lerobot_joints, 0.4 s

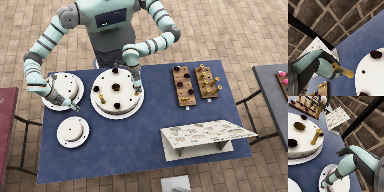R joints 42 65 2 94 118 -103 18, 550 -364 194, -7 11 -99, 81 59 1, 81, tips 13 -10 103, 18 89 104, 3 90 105. L joints 100 32 -61 90 91 -116 114, 594 -15 231, 0 1 -100, -100 -4 0, 12, tips 12 -27 105, 18 -51 105, 3 -52 105. Torso joints 152. Base. Camera 991 -172 1117, -35 19 -92, 37 93 5
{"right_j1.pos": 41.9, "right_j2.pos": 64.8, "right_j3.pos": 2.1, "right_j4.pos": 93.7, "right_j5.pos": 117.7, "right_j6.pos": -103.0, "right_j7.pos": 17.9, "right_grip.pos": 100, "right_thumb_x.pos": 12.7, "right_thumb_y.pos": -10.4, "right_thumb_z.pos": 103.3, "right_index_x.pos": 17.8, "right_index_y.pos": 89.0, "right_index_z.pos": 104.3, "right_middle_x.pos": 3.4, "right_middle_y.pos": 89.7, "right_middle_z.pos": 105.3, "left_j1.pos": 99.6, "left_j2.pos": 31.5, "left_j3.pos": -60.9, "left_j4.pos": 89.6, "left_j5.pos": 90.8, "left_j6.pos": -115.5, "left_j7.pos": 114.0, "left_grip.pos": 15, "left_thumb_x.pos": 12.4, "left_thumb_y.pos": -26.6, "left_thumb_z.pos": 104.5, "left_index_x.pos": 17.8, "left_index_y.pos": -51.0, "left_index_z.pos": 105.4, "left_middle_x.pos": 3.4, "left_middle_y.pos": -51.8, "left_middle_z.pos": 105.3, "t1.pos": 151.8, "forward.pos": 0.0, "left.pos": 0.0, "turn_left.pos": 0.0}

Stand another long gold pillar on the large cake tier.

{"right_j1.pos": 42.0, "right_j2.pos": 64.8, "right_j3.pos": 2.1, "right_j4.pos": 93.8, "right_j5.pos": 117.7, "right_j6.pos": -103.0, "right_j7.pos": 18.0, "right_grip.pos": 100, "right_thumb_x.pos": 12.6, "right_thumb_y.pos": -10.3, "right_thumb_z.pos": 103.3, "right_index_x.pos": 17.8, "right_index_y.pos": 89.0, "right_index_z.pos": 104.3, "right_middle_x.pos": 3.4, "right_middle_y.pos": 89.6, "right_middle_z.pos": 105.3, "left_j1.pos": 99.6, "left_j2.pos": 25.8, "left_j3.pos": -62.0, "left_j4.pos": 85.2, "left_j5.pos": 86.6, "left_j6.pos": -112.6, "left_j7.pos": 112.3, "left_grip.pos": 0, "left_thumb_x.pos": 14.8, "left_thumb_y.pos": -43.0, "left_thumb_z.pos": 99.0, "left_index_x.pos": 16.9, "left_index_y.pos": -40.8, "left_index_z.pos": 102.1, "left_middle_x.pos": 3.7, "left_middle_y.pos": -46.8, "left_middle_z.pos": 103.3, "t1.pos": 151.8, "forward.pos": -0.1, "left.pos": 0.0, "turn_left.pos": 0.0}
